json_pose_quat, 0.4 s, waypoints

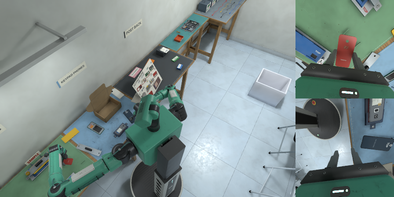R 353 -91 119, 0 -1 -100, 96 27 -1, 42. L 450 595 103, 0 1 -100, 73 -68 -1, 52. Base. Camera -413 391 1622, 49 -37 -79, -62 -78 -2
{"right": {"position": [0.353, -0.091, 0.119], "rotation": [0.000, -0.603, -0.798, 0.003], "gripper": 0.042}, "left": {"position": [0.450, 0.595, 0.103], "rotation": [0.006, -0.917, -0.398, -0.002], "gripper": 0.052}, "base": [0.000, 0.000, 0.000]}

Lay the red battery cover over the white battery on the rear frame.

{"left": {"position": [0.454, 0.479, 0.105], "rotation": [0.005, -0.988, -0.152, -0.002], "gripper": 0.050}}
